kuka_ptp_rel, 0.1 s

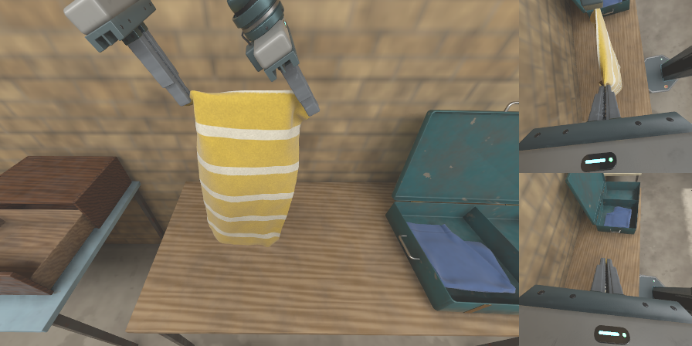R joints 142 6 -116 97 -58 104 -17, 524 -103 672, 15 -58 -80, -98 0 -18, 3. L joints 116 45 -73 108 118 -92 -19, 522 149 693, 17 -37 -91, -98 -1 -18, 3. Torso joints 887. Base. Head 0 42. Camera 139 2 838, 74 0 -67, 0 -100 0

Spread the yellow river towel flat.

R: PTP_REL {A1 0.02, A2 0.05, A3 0.05, A4 -0.05, A5 -0.01, A6 0.10, A7 -0.06}
R: GRIP(0.0)
L: PTP_REL {A1 0.02, A2 -0.05, A3 0.05, A4 -0.01, A5 0.02, A6 -0.04, A7 0.06}
L: GRIP(0.9)
